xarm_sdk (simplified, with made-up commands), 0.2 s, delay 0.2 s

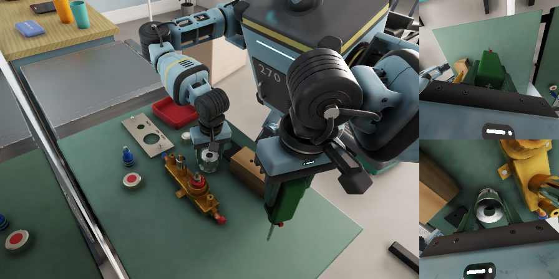R 403 5 881, 0 -1 -100, 94 -34 1, 56. L 499 327 1137, -1 0 -100, 93 -37 -1, 42. Base. Camera 767 456 1517, -45 -56 -69, -79 61 2
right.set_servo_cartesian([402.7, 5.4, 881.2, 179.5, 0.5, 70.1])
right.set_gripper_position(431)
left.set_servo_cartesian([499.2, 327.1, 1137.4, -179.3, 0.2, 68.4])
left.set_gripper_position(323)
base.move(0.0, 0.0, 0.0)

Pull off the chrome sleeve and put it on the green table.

right.set_servo_cartesian([402.4, 5.4, 874.3, 179.5, 0.5, 70.1])
right.set_gripper_position(555)
left.set_servo_cartesian([499.0, 327.1, 1138.2, -179.3, 0.2, 68.4])
left.set_gripper_position(231)
